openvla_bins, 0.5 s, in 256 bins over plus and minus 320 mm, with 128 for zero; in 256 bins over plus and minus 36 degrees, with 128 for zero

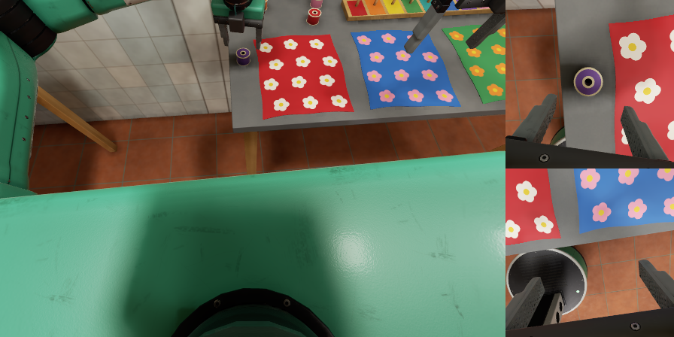R 349 -231 386, 0 36 93, 99 -9 4, 110. L -28 -337 561, 3 16 99, 99 13 -5, 75. Base. Head -6 69. Camera 489, 0 -36 -93

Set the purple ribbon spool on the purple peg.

128 128 128 128 128 128 255 128 126 142 128 128 128 174 128 128 128 128 128
